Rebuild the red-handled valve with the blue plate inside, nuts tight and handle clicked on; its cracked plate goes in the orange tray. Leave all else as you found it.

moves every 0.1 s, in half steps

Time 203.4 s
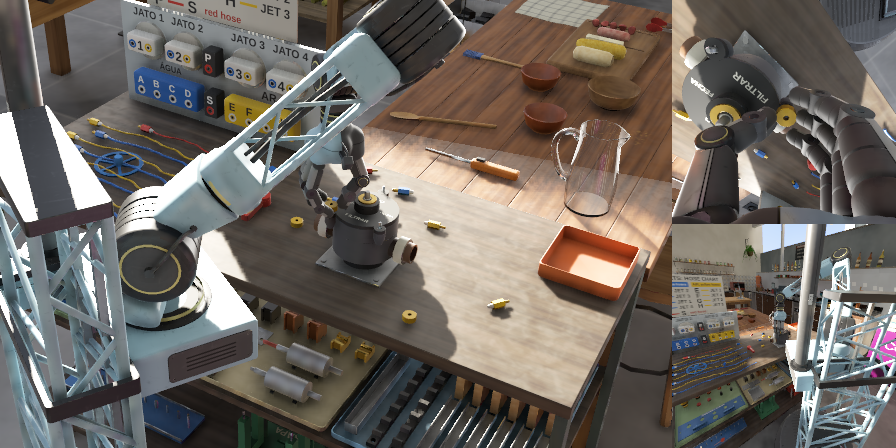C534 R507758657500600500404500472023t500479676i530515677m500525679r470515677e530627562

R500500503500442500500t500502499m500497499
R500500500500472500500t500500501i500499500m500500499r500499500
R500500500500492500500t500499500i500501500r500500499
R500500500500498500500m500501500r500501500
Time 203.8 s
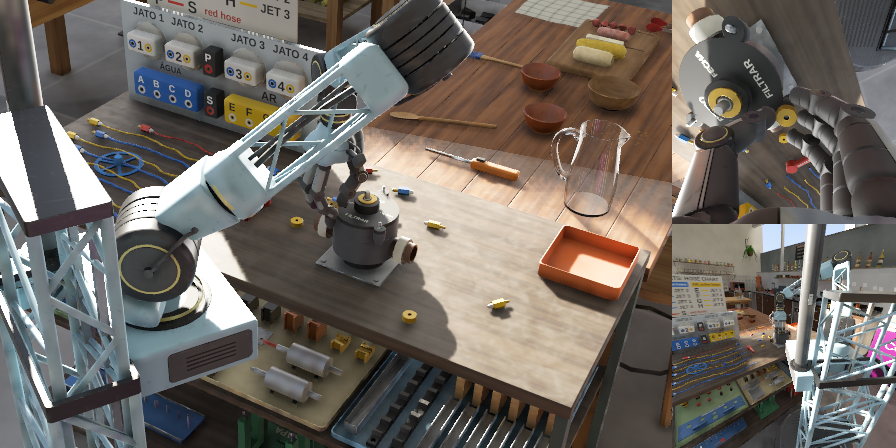C534 R507758657500600500411500454026t500478676i530515677m500527679r470515677e534631561

Rt500499500i500502500r500502500
Rt500497500i500503500m500502500r500503501
Rt500494500i500508501m500505500r500508501
Rt500491500i500512501m500508499r500512501
Ri500511501m500505499r500511501
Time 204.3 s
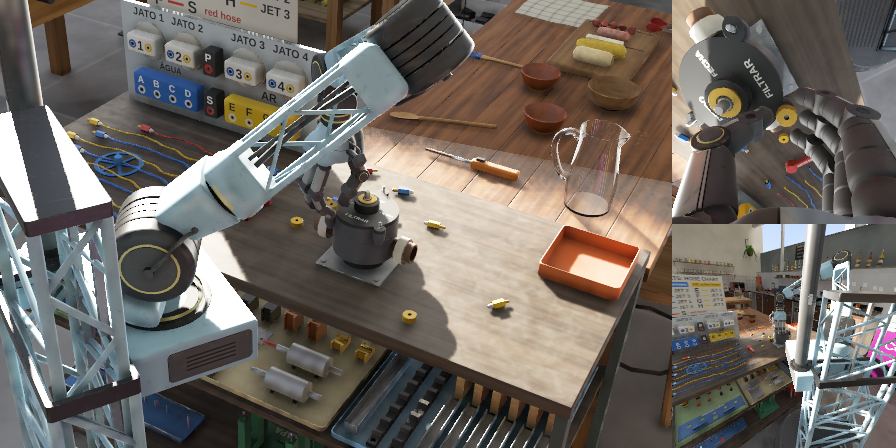C534 R507758657500600500411500454035t500473676i530522677m500531679r470522678e534631561

R499498499500504500500m500502499r500508500
R499488499500528500500m500498500r500504500e486484500
R500478497500560500500i500502500m500497500e467464501
R500476497500586500500m500497500e450448507
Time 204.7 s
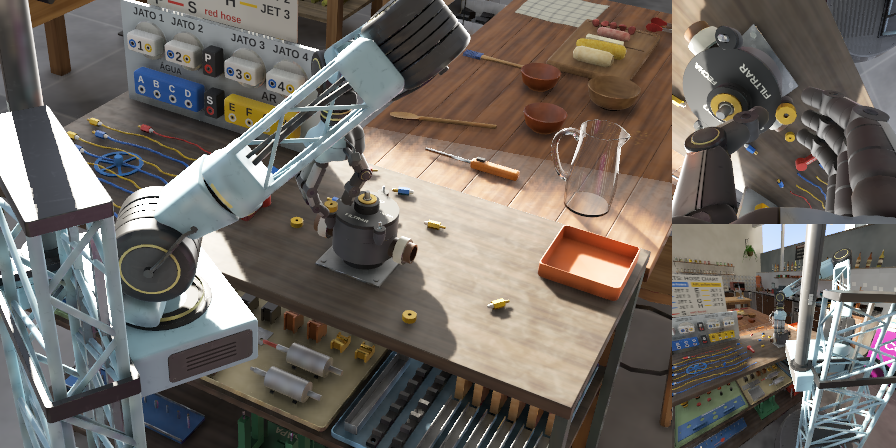C534 R507756657500600500404500472041t500468676i530529678m500532678r470530678e531627560

R499482499500598500500e442444512
R499490499500602500500e439446518
R499494499500602500500e440450522
R499498499500602500500
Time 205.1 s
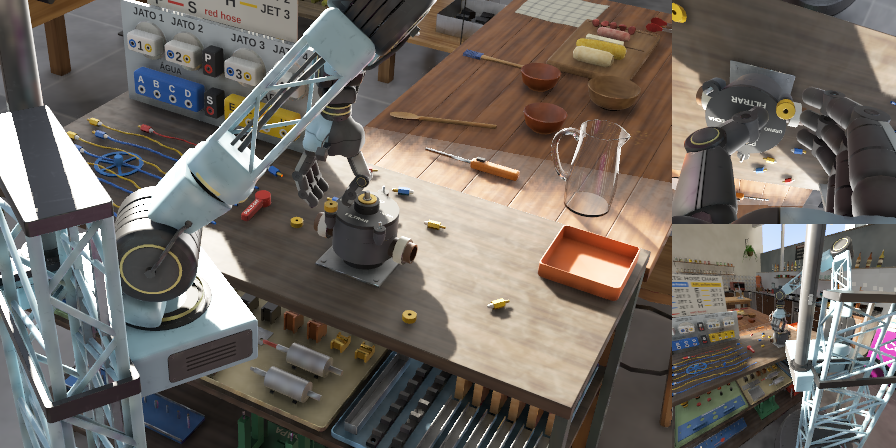C534 R507754657500600500409500541039t500468676i530530678m500531678r470530678e519616564

R497500500500604500500
R497500500500604500500e442464526
R496498499501606499500
R497498497500606500500
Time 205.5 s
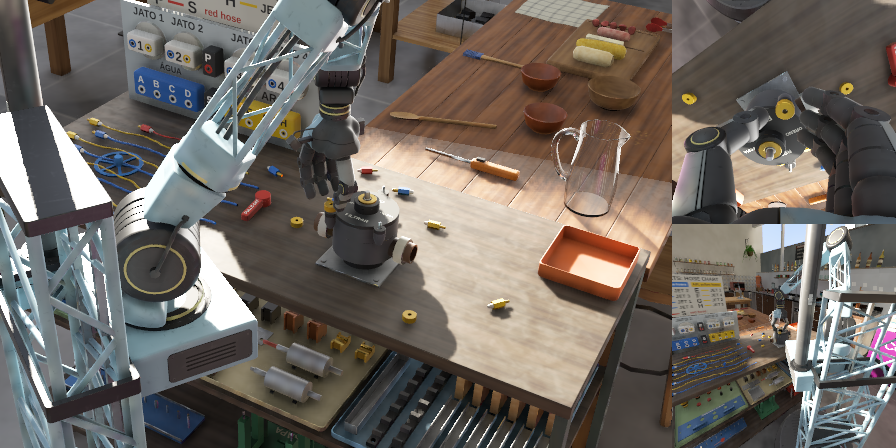C534 R507754657500600500460500592039t500468676i530530678m500531678r470530678e506608569

R497498500500606500500e450474526
R499500501500604500500
R499500501500602500500
R496500501501602499500
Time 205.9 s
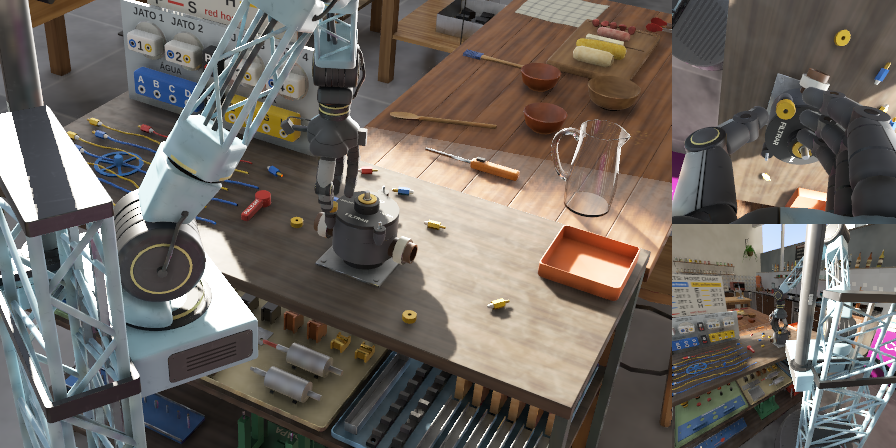C534 R506754657500600500532500595039t500468676i530530678m500531678r470530678e496603575

R497500500501602499500
R499500501500604500500e464488521
R499498501500604500500
R501500501500604500500
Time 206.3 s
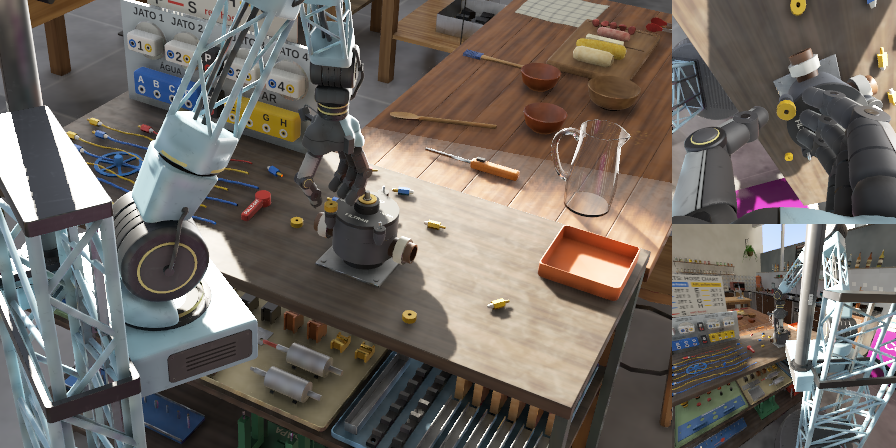C534 R506754657500600500587500549039t500468676i530530678m500531678r470530678e488601579

R499498501500602500500
R500500503500600500500
R501500501499598499500
R501500501499598499500e476496515
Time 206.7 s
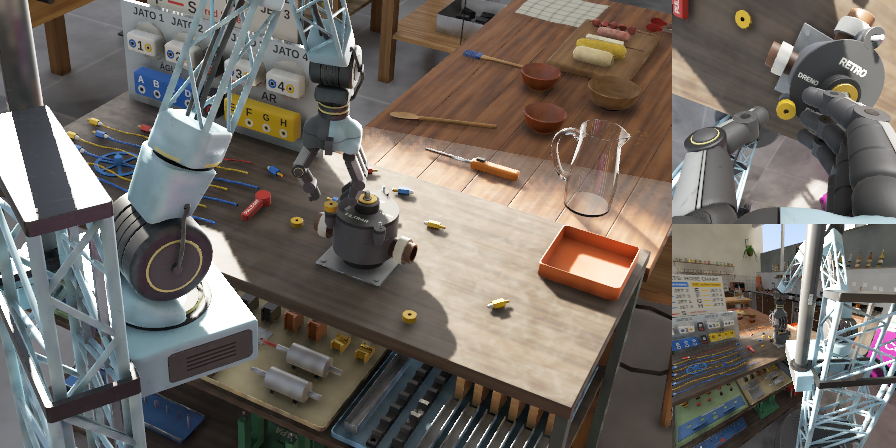C534 R506754658500600500598500480039t500468676i530530678m500531678r470530678e481599584

R501498501501598499500
R503500500501598499500
R500500500500598500500
R501500501500594500500
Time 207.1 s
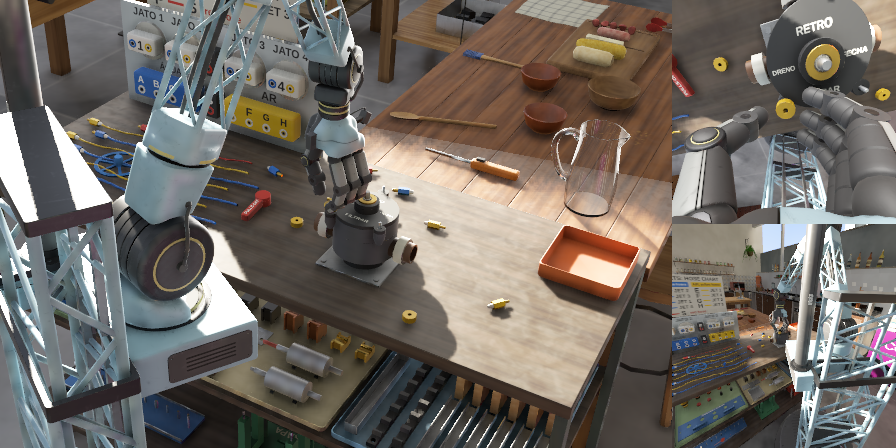C534 R506754658500600500562500422039t500468676i530530678m500531678r470530678e476598587

R503498500500586500500
R501506499499562499500
R500518500499532499500
R500526500t500504500i500497500m500496500r500497500
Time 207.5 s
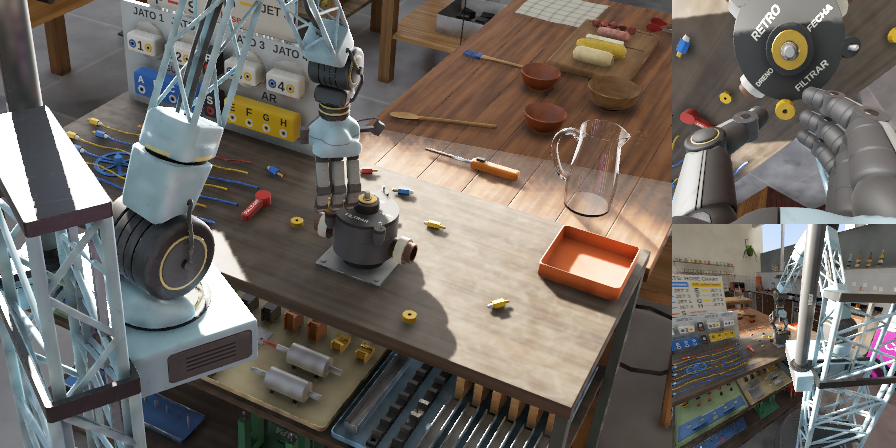C534 R506755658500600500522500402039t500468676i530530678m500531678r470530678e473599590

R501522499t500508500i500493500m500493500r500493500
R500512500i500490500m500490500r500490500
R500506500t500506500i500495500m500495500r500495500
Rt500506500i500495500m500499500r500495500
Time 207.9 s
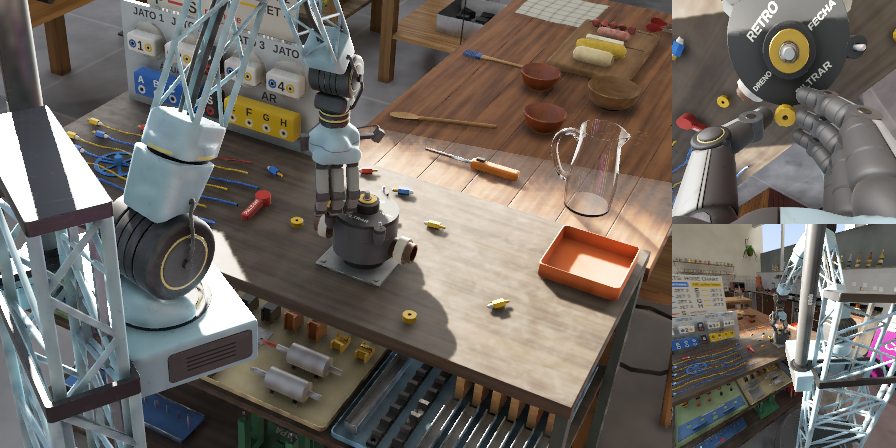C534 R507758658500600500521500402026t500475676i530522678m500524679r470522678e475600592

R500500500t500502499i500500499m500498499r500500499
Rt500508497i500497499m500494498r500497499
R500500500500494500500t500515494i500494498m500490497r500494498e509500494
R499500499500462500500t500517493i500492498m500488497r500492498
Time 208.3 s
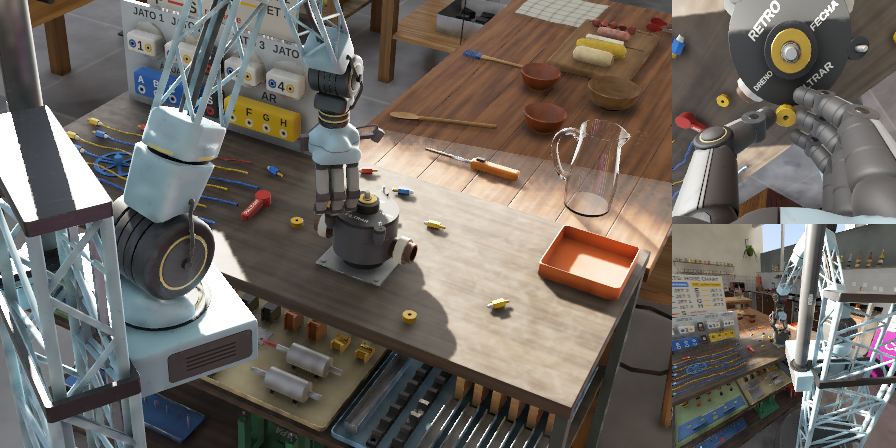C534 R507758658500600500525500403022t500479675i530518677m500524678r470518677e475600592

R499500499500426500500m500488496
R497500497500404500500t500516494i500495499m500485496r500495499
R497498497501398501500
R499498496501396501500i500497499
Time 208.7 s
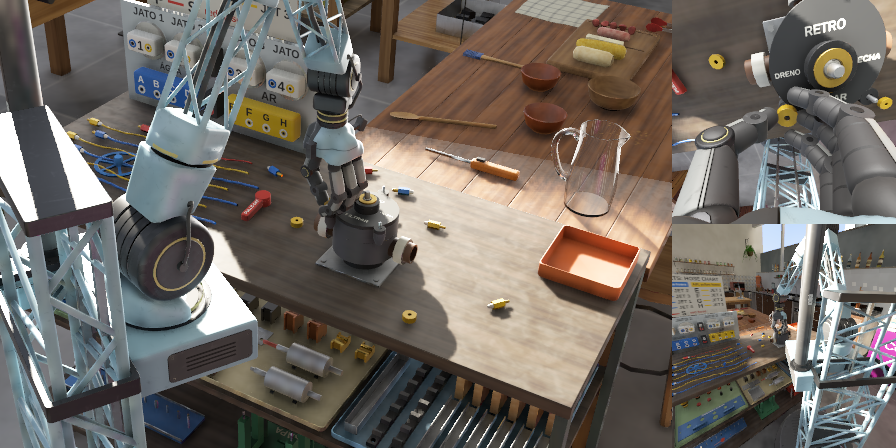C534 R506758658500600500579500439021t500481675i530512675m500526679r470512675e479600589

R499500496501396501500m500483496r500499500e536504476
R499500496499398501500t500513495i500499500m500484495
R501500496499398501500t500511496i500501501m500486496r500501500
R501500496499398501500t500508497i500503501m500488497r500502501e537510475
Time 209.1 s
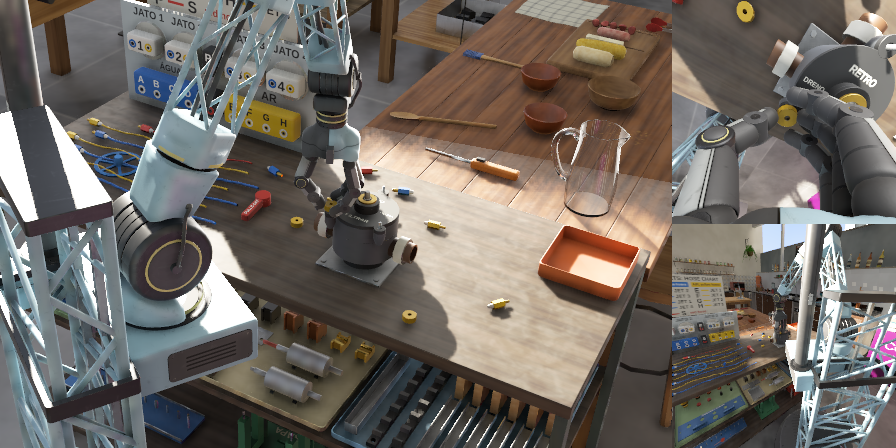C534 R506758657501600500600499506022t500481675i530511675m500525679r470512675e486601585

R501500496501396501500t500507497i500503501r500503501
R501500496501394501500t500505498i500504501m500489497r500503501
R500500497500394503500m500488497r500503501
R501500499499394501500t500507498i500501501r500501501e550518474
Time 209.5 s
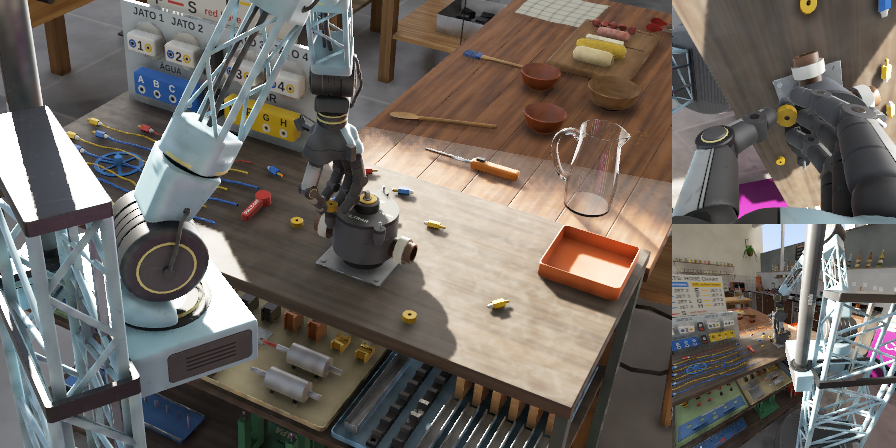C534 R506758657500600500569500572022t500480675i530515676m500525679r470515676e493603580

R501500499499394501500t500509497m500487496
R501500499500394500500i500499500r500499500
R501500499499394501500e553524471
R501500499499394501500t500508498m500489498
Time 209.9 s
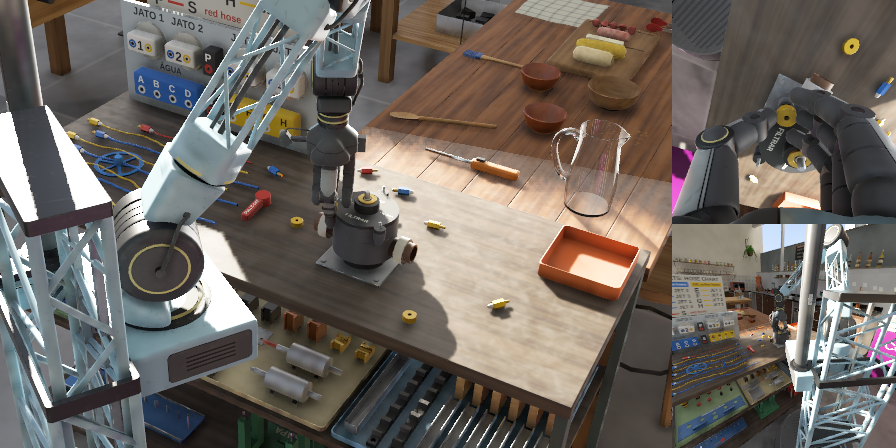C534 R506758656500600500502500600022t500479676i530515677m500525679r470514677e503607574

R503500500499394501500t500507498i500501500m500490498r500501500
R501500501500394500500t500506498e560534470
R501500501500394500500t500504498m500491497r500502500
R503502500499394501500t500503499i500502501m500492498r500502501
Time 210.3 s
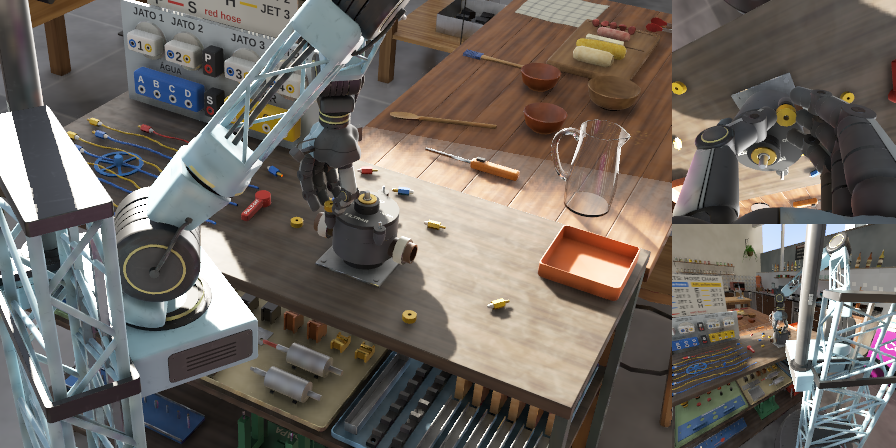C534 R507758657500600500433500574023t500479676i530515677m500525679r470516677e515614568

R501502501499396501500
R501500501499398501500t500505498m500490497e558548474
R501500501500398500500t500506498i500500499r500499500
R501502501500398500500m500491497e557554478
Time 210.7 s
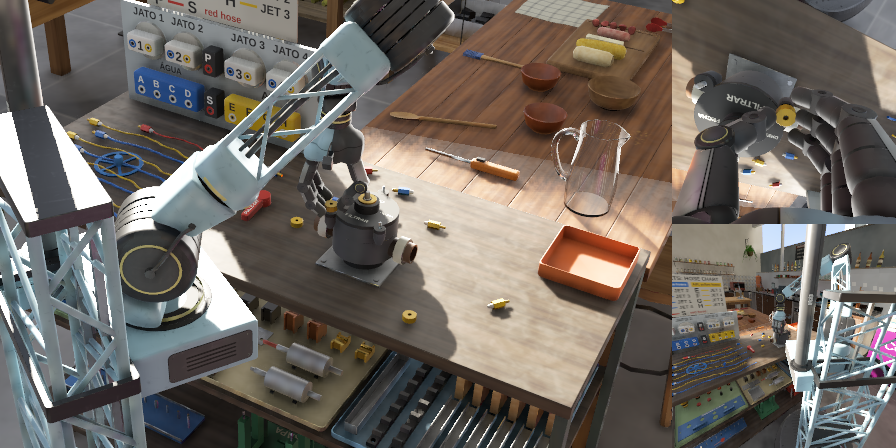C534 R507758657500600500401500511023t500478676i530516677m500524679r470517678e526623563

R501500501500402500500m500492498
R501500501500408500500m500491497
R500498503500428500500t500507498m500490497e534538489
R499494501500462500500i500499501
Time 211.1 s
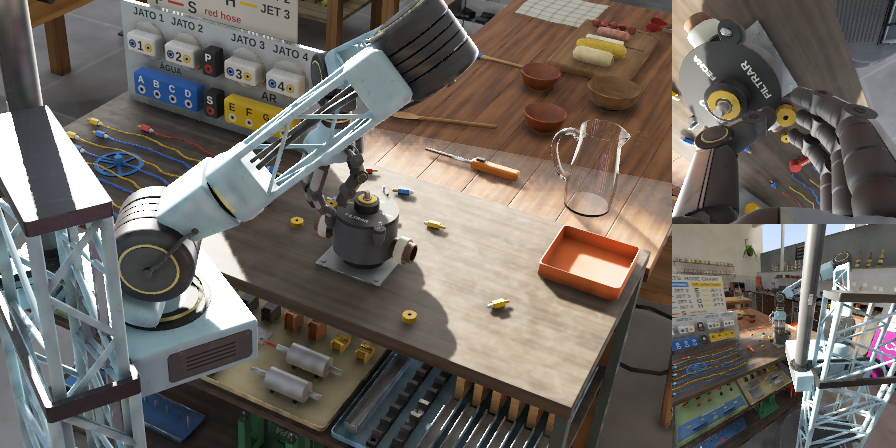C534 R507758657500600500411500455022t500479676i530516676m500524679r470516678e535632560

R500486500500488500500
R500476500m500490497r500500499
R500476500
Rt500504499i500501500m500492498r500501500
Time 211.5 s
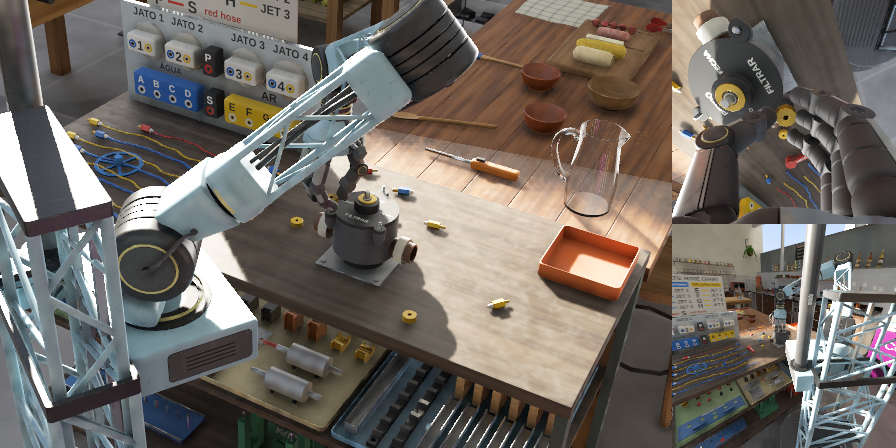C534 R507754657500600500412500453022t500479676i530515677m500524679r470516677e535632558

hold
R500500500i500502500
Rt500504499
R500498500t500505498m500490497
R499488499500502500500t500510496i500497499m500487496r500497499
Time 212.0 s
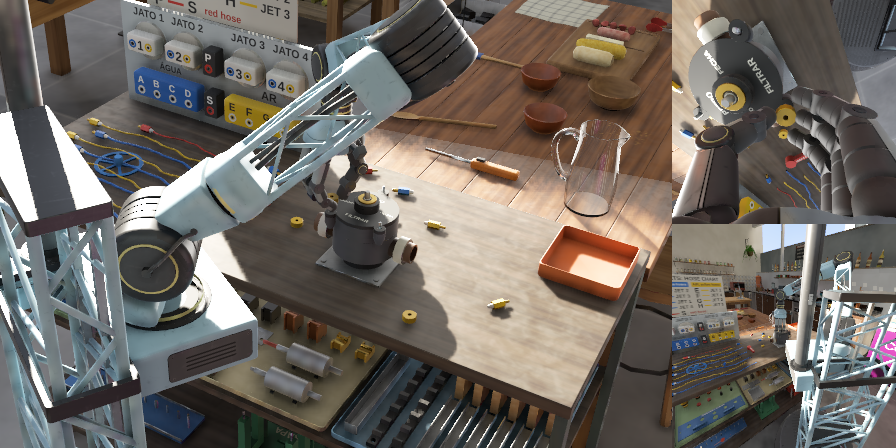C534 R507753657500600500411500454023t500478676i530517677m500524679r470516677e535631558

R494478497500504500500t500517493i500493498m500484495r500494498
R480474486500516500500t500518492i500492497m500483494r500493497e479476487
R463480474500532500500t500517493m500482494r500495498e465462487
R451504464500554500500t500515494i500497499m500480493e452450497
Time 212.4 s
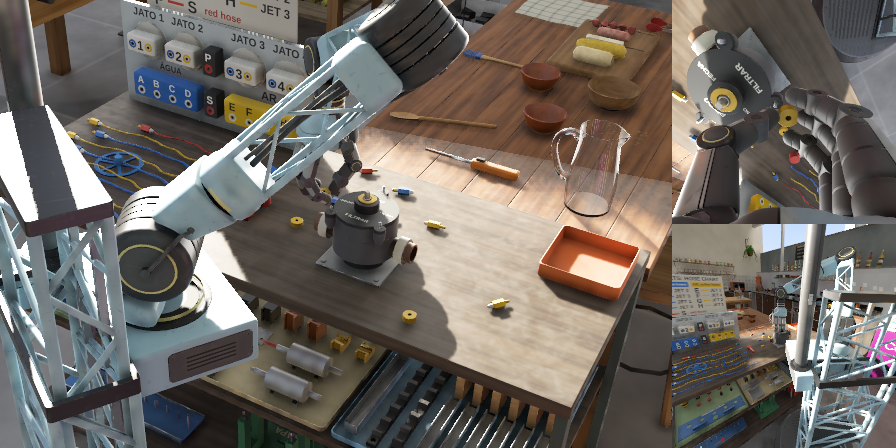C534 R503749654500600501405500468021t500482674i530510675m500527680r470510675e531626555

R442532458500570500500m500478493e445446515
R448552461500578500500t500513495e446454531
R455558468499578501500
R465562473499578501500
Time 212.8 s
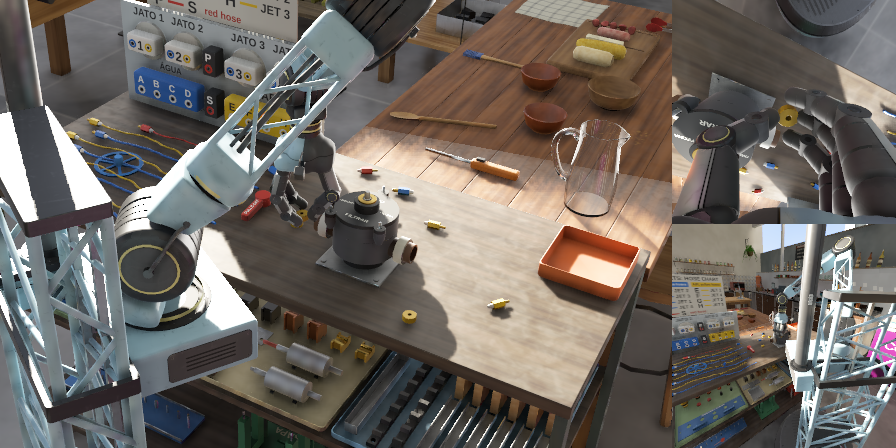C534 R493760646500600500402500521021t500483674i530509675m500527680r470510675e520617560

R471566478500576500500
R476568481500574500500
R480568486501572501500e478498566
R486572489501570501500e487508572
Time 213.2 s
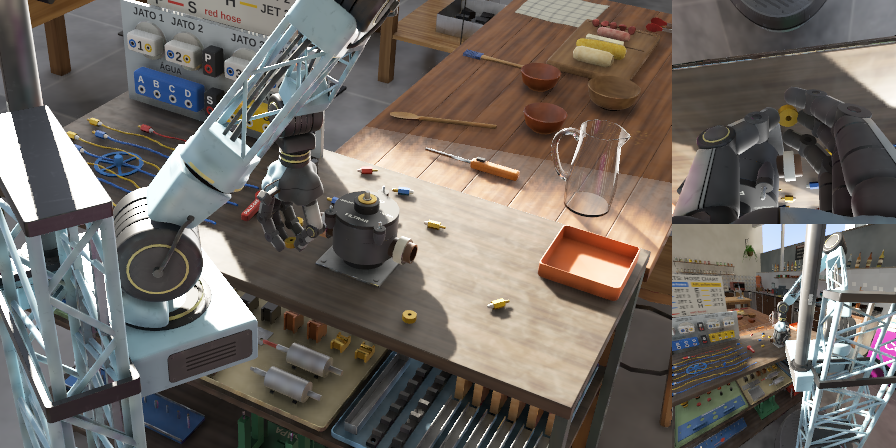C534 R488774643500600500426500567021t500483675i530509675m500527680r470509675e513614574

R489576491501564499500e491516579
R492570494501546499500
R496560496501528499500t500510497m500482494
R499544496t500504499m500493498
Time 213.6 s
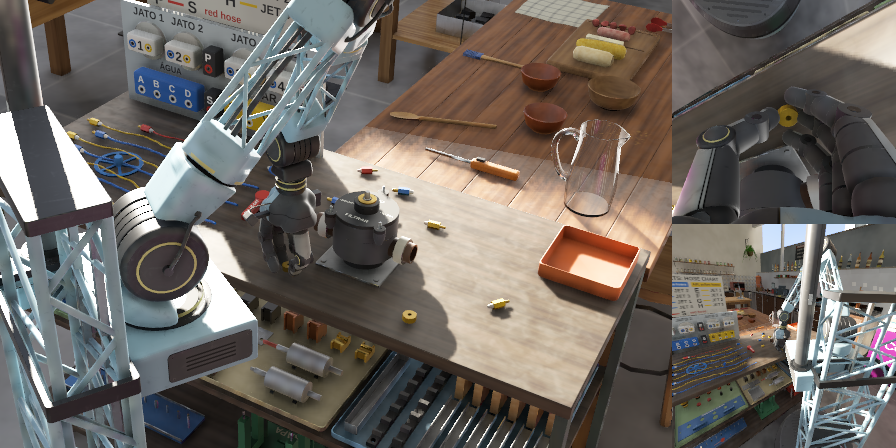C534 R487788642500600500449500586021t500482675i530509675m500527680r470509675e512618588

R499530499t500500499m500501500
R499514501500500500500t500500499i500501500r500501500
Rt500499500i500502500r500502500
Rt500499500m500501500
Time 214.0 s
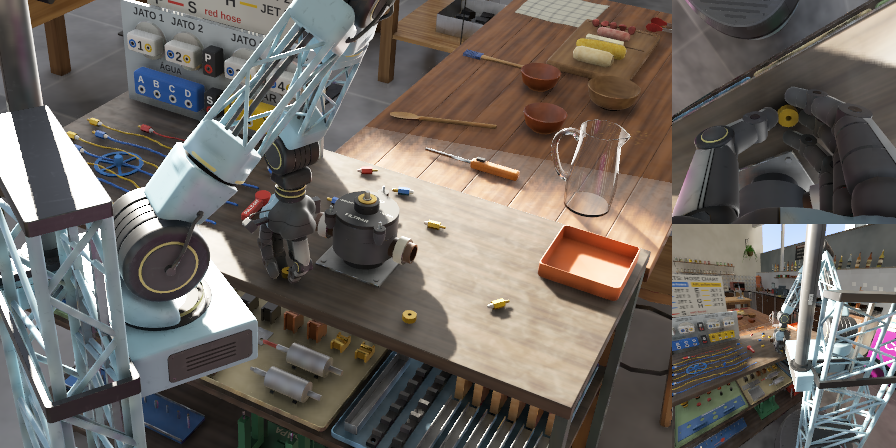C534 R487790642500600500449500586024t500481675i530510675m500528680r470510675e513620592

Rt500497500i500503500m500503500r500504500
Rt500493500i500510501m500506499r500510501
Rt500487501i500516503m500508499r500515503
Rt500489501i500515503m500508499r500514503
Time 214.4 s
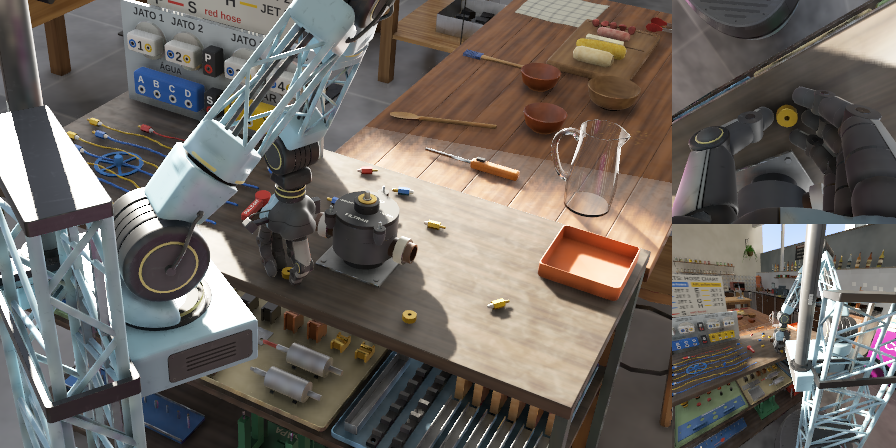C534 R487791642500600500449500586038t500472675i530521676m500534679r470522676e513620592

Rt500493501i500511502m500502499r500510502
Rt500499500i500505501m500496499r500504501
R500492500t500497500i500505501m500498500r500505501
R500478500t500494500i500508500m500503500r500508500
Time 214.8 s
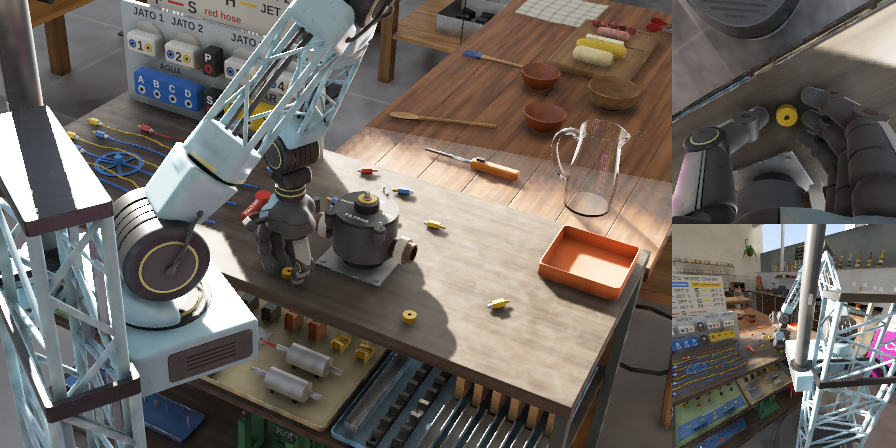C534 R487790642500600500449500586043t500468676i530530678m500534678r470529678e512620592

R503458500500498500500t500490500i500510500m500508500r500511500
R506440500500496500500t500488500i500512500m500511500r500512500
R515424507500490500500t500490500i500510500r500510500e477460436
R530414513500484500500e460452436
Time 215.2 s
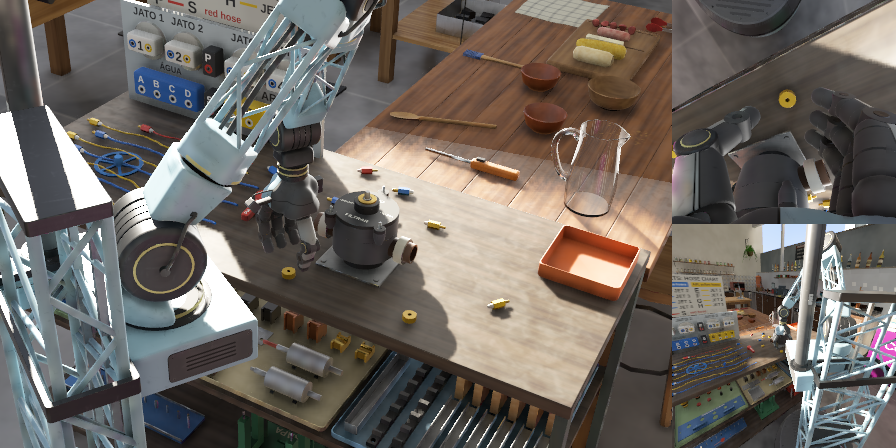C534 R489777643500600500445500584064t500456676i530542678m500544678r470542678e509613582

R542410520499478501500i500503500m500501500e461458437
R555410527499472501500
R568414532499468501500
R579418538500466500500
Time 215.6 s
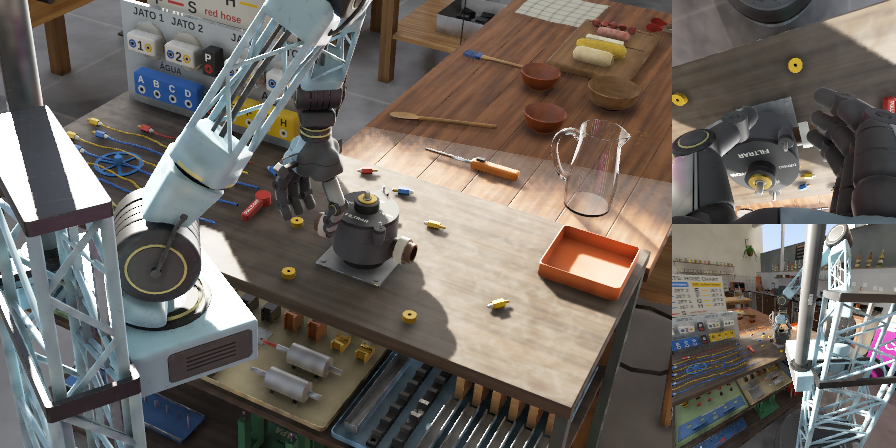C534 R500759648500600500429500571067t500454676i530544678m500544678r470544678e504607569

R584422540500466500500
R590430543500468500500
R591444542499472501500e550532479
R583464539500478500500e551536492
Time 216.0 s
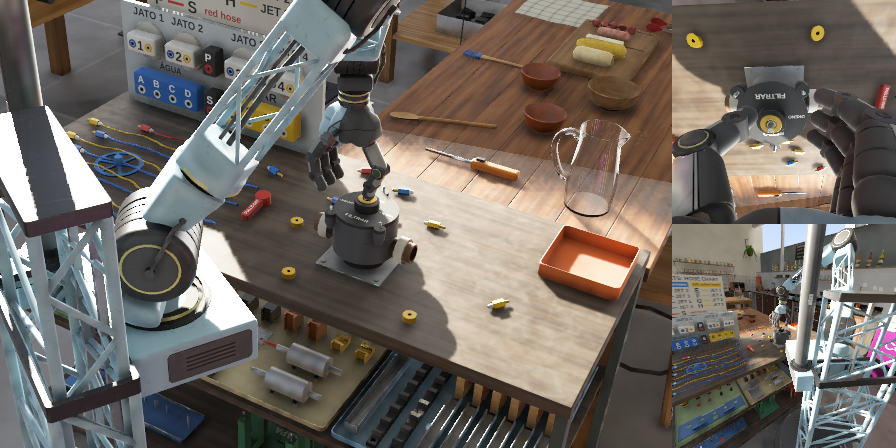C534 R517746657499600500416500554067t500454676i530544678m500544678r470544678e511610562

R568482532499484499500
R544504522
R523516512
R508514506
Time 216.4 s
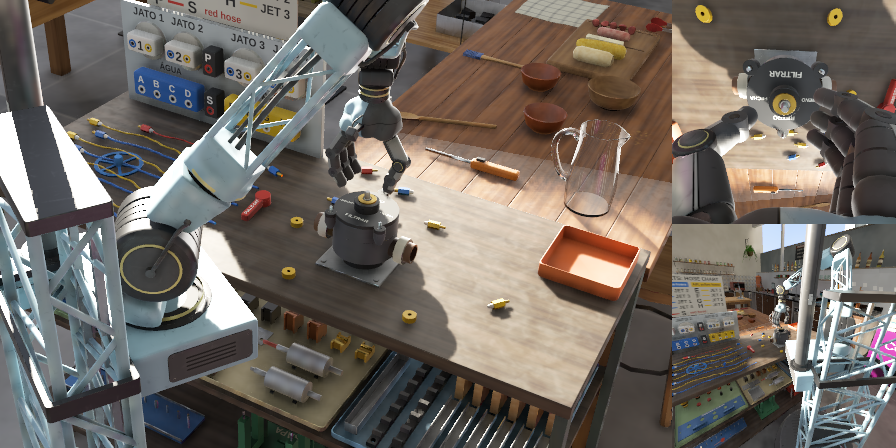C534 R525746661500600499413500550067t500454676i530544678m500544678r470544678e518616563

R503504500501500499500
hold
hold
R500514500
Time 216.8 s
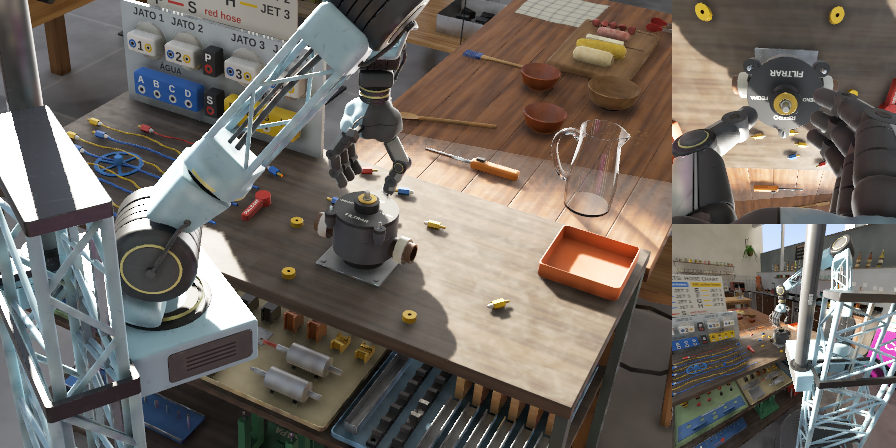C534 R525747661500600500413500550067t500454676i530544678m500544678r470544678e518616563

R501532501
R501546501
R500550500t500502500i500498500m500498500r500498500
R499544499t500505500i500495500m500495500r500495500
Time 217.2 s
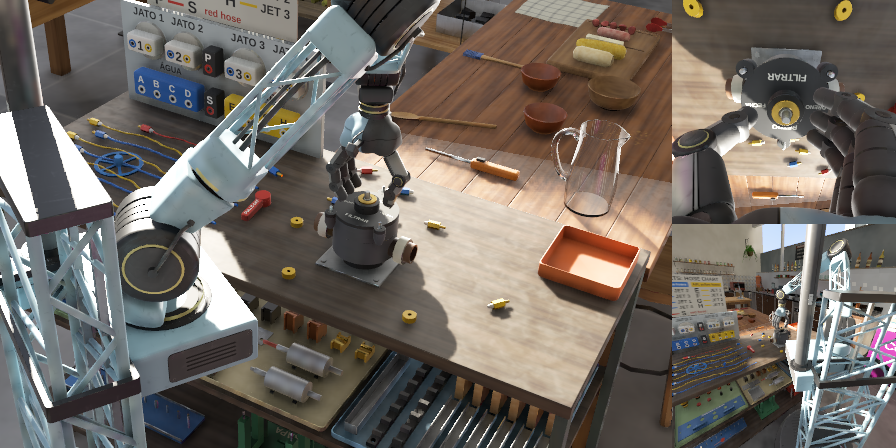C534 R525756661500600500413500550066t500455676i530543678m500544678r470543678e521619566

R499532499t500509500i500491500m500491500r500492500
Rt500511500i500489500m500489500r500489500
R499504499t500503500i500499500m500498500r500499500
R500500500t500511498i500495499m500495499r500495499
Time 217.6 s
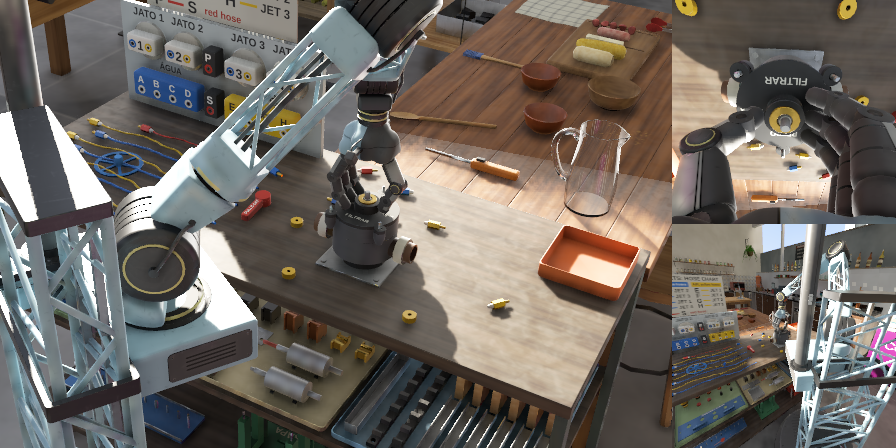C534 R525759661500600500413500550051t500463676i530535678m500537678r470536678e523620568

Rt500519494i500492498m500490497r500492498
Rt500527491i500486497m500485497r500486497
Rt500523491m500484496
Rt500525492i500490498m500478496r500490498
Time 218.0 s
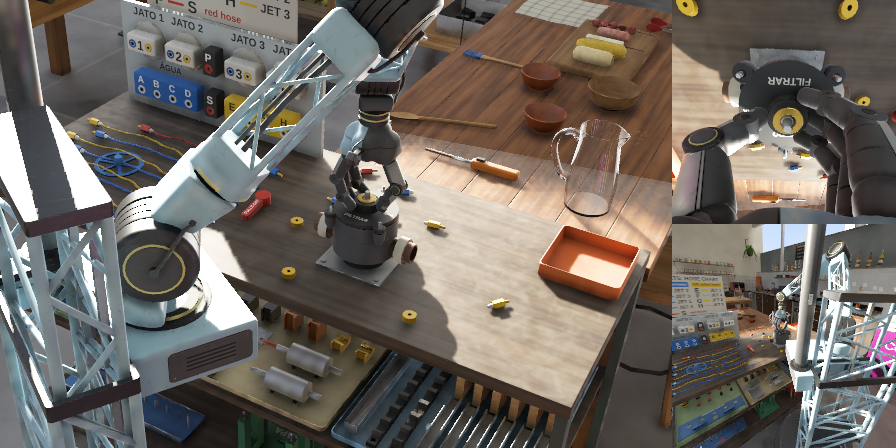C534 R526759661500600500413500550046t500470674i530523675m500539678r470524675e523621568

Rt500522493m500476495r500493499
Rt500519495i500497500m500477496r500496500
R499494501t500515496i500500501m500483497r500500501
R499482501t500512497i500503501m500486498r500502501
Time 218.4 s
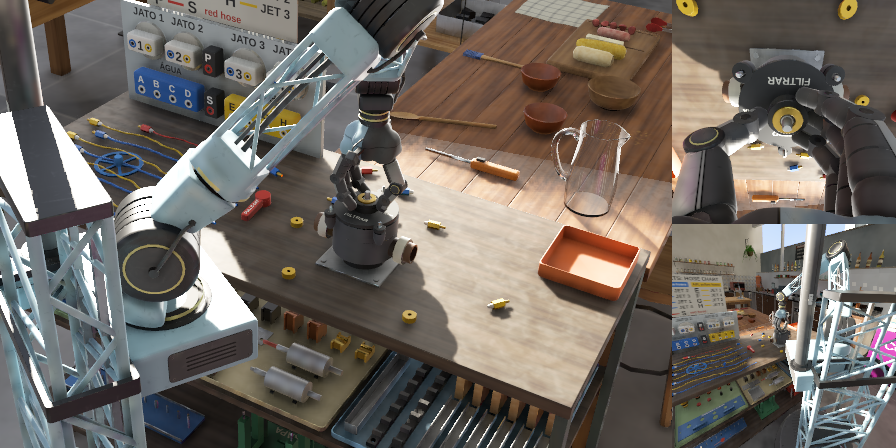C534 R526758661500600500413500550046t500469675i530523676m500539679r470523676e523620568

R499466501t500508498i500504501m500487498r500504501
R497450500t500504499i500504500m500489498r500504500e485484479
R499444501t500502500i500504501m500490498r500505501
R500450500t500501500i500504501
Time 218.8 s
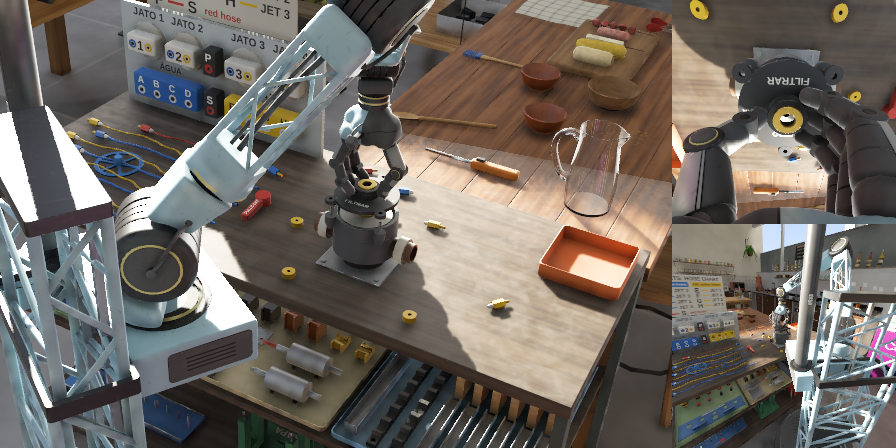C534 R525749661500600500413500550048t500468676i530527677m500538679r470528677e520617564

R500466500t500503500i500502501m500488498
R500482500t500506499i500499500m500487498r500499500
Rt500508498
Rm500489498
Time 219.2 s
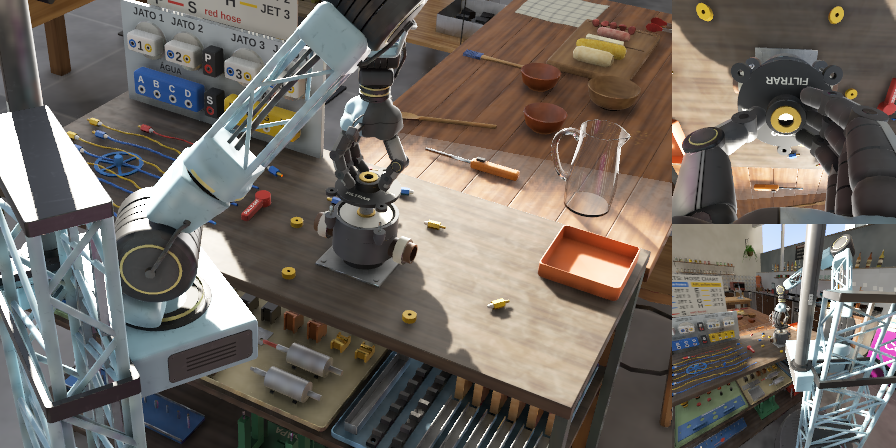C534 R525746661500600500413500550047t500466676i530527677m500537679r470528677e518616563

Rt500509498m500490498
R500498500t500510497i500498499m500488497r500498499
R503488500t500517495i500495498m500484496r500495498
R510478499t500523493i500492498m500480495r500492498
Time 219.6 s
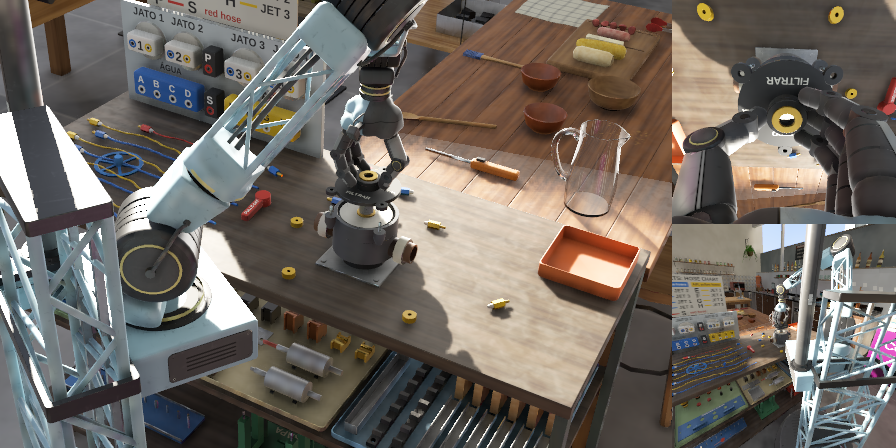C534 R526744661500600500413500550046t500468675i530524676m500538679r470525676e518615563

R528474497500498500500i500493498m500479494r500493498
R551480495500494500500t500521493m500475494r500494499
R576494495499488501500t500518494i500496499m500480495r500496499
R592508494500484500500t500515495i500498500m500481496r500498500
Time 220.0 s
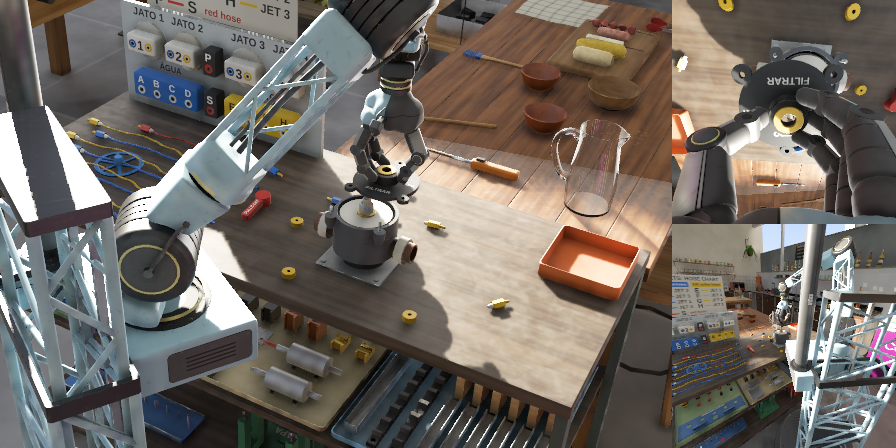C534 R537741661500600500411500545046t500470675i530523676m500539679r470522676e520617560

R606526494500480500500t500513496i500499500m500482496r500499500e560554486
R612538491500476500500t500512497m500483497r500500501e567564488
R615550491500472500500t500510497i500499500e568572492
R610558493500472497500r500501500e562572498
